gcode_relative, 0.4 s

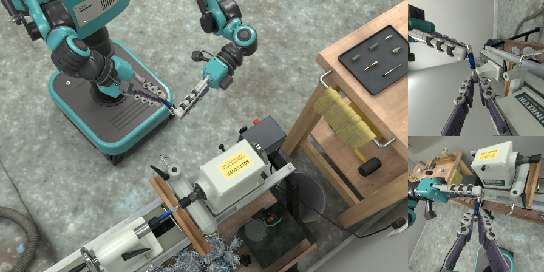R 598 -154 241, 48 50 -72, 0 -82 -57, 10. L 668 -127 225, 6 -96 -26, -7 25 -96, 11. Camera 1027 -471 1198, -25 32 -91, 70 71 5

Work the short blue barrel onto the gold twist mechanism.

T1 G91 G1 X0.0 Y0.0 Z0.0 A0.0 B0.0 C0.0 S0.2
T2 G91 G1 X-1.8 Y0.4 Z-0.1 A0.0 B0.0 C0.0 S0.1
